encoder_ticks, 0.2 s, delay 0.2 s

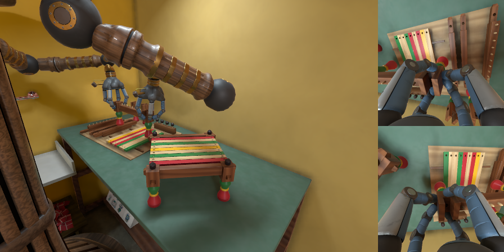R joints 62 65 -93 128 70 -93 38, 533 -184 190, 4 17 -99, 89 44 11, 32, tips 0 -23 172, 32 -11 176, -9 29 175, -20 -6 171. L joints 43 70 -88 104 82 -90 -11, 631 107 191, -11 -19 -98, -32 94 -15, 24, tips 0 14 171, 32 7 176, -12 -30 174, -12 5 170. Torso joints 386. Base. Camera -312 -667 517, 89 27 -37, 31 -95 3
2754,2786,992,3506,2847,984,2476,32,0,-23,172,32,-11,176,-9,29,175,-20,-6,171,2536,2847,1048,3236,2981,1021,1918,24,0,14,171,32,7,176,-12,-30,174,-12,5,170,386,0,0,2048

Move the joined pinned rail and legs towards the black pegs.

2750,2783,998,3456,2844,1002,2431,17,0,-14,166,-3,-1,155,0,-1,156,0,0,157,2502,2840,1056,3174,2980,1032,1885,9,0,2,163,0,1,157,0,0,156,6,2,157,387,0,0,2048
